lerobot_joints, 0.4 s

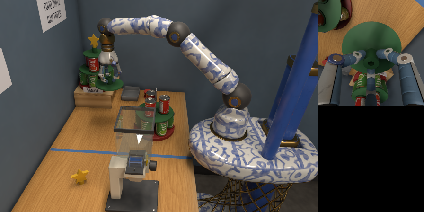R joints 22 46 2 53 -2 80 -17, 618 -213 274, 1 -1 -100, 100 -4 1, 24, tips 0 -20 146, 18 10 145, -17 10 145. Torso joints 574. Base. Camera 375 856 797, -1 -85 -53, -100 -2 5
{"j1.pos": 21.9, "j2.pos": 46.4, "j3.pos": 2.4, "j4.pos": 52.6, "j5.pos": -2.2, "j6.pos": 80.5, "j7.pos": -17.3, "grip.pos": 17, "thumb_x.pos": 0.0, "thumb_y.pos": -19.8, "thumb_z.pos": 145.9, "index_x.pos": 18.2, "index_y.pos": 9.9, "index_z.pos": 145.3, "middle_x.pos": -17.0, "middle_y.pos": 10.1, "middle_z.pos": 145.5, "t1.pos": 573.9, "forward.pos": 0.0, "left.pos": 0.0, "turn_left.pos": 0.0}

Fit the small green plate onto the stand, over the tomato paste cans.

{"j1.pos": 26.0, "j2.pos": 27.9, "j3.pos": 2.4, "j4.pos": 80.9, "j5.pos": -1.1, "j6.pos": 71.2, "j7.pos": -21.1, "grip.pos": 6, "thumb_x.pos": 0.0, "thumb_y.pos": -8.9, "thumb_z.pos": 140.9, "index_x.pos": 4.2, "index_y.pos": 3.3, "index_z.pos": 138.4, "middle_x.pos": -4.1, "middle_y.pos": 1.9, "middle_z.pos": 138.2, "t1.pos": 573.9, "forward.pos": 0.1, "left.pos": -0.1, "turn_left.pos": 0.0}
